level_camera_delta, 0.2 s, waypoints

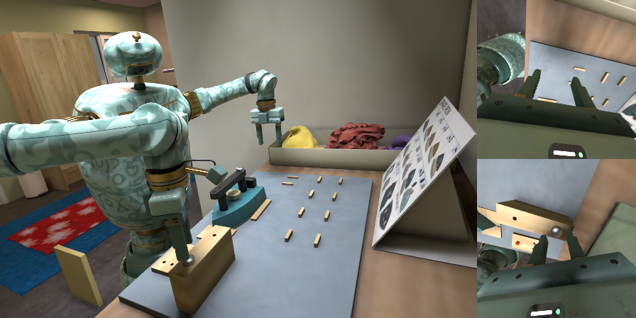R -136 288 420, 0 100 0, 5 0 -100, 36. L 80 274 985, 0 100 0, 88 0 -47, 60. Base. Camera 1226, -4 31 95, 99 13 0

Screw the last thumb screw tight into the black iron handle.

R500519500500500500500 L500500500 B500500500
